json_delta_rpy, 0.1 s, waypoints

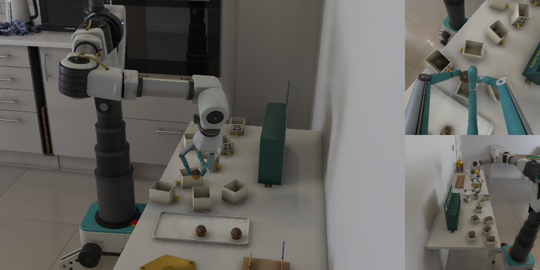R 419 -475 98, -14 38 -92, 99 5 -13, 41, tips 0 -38 200, -1 -1 196, 37 -21 137. Base. Camera 552 -1852 879, -9 90 -42, 100 10 0

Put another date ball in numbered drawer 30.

{"arm": {"position": {"x": -31.4, "y": 75.8, "z": 2.9}, "rotation": {"roll": 1.1, "pitch": -1.7, "yaw": -27.2}, "thumb": {"thumb_x": 0.0, "thumb_y": 7.6, "thumb_z": -1.1}, "index": {"index_x": -1.9, "index_y": -10.0, "index_z": -2.9}, "middle": {"middle_x": 0.0, "middle_y": -0.1, "middle_z": 0.1}}, "base": {"forward": -0.1, "left": 0.0, "turn_left": 0.0}}
